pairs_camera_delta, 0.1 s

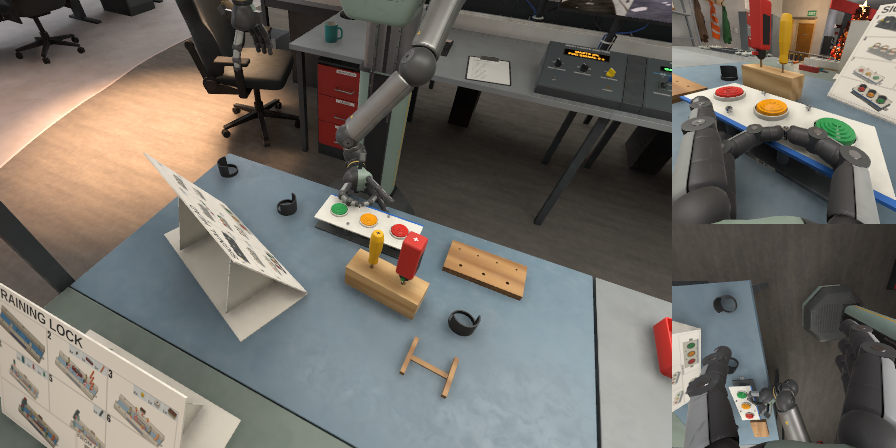R -264 -523 1086, -2 68 73, 43 -65 62, 126, tips 0 -73 145, 23 71 147, 0 71 147, -23 71 147. L 72 -54 1015, 4 78 -63, -100 0 -6, 3, tips 0 12 129, 23 -86 142, 0 -8 131, -23 -78 145. Base. Camera 759, 2 -68 -73

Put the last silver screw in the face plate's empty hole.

R: position x=+0 y=+0 z=+0 rotation rx=+0.0 ry=-0.1 rz=+0.1 thumb thumb_x=+0 thumb_y=+0 thumb_z=+0 index index_x=+0 index_y=+0 index_z=+0 middle middle_x=+0 middle_y=+0 middle_z=+0 ring ring_x=+0 ring_y=+0 ring_z=+0 | L: grip=+1 thumb thumb_x=+0 thumb_y=+1 thumb_z=+0 index index_x=+0 index_y=-1 index_z=+0 middle middle_x=+0 middle_y=-1 middle_z=+0 ring ring_x=+0 ring_y=+0 ring_z=+0 | base forward=+0 left=+0 turn_left=+0.0
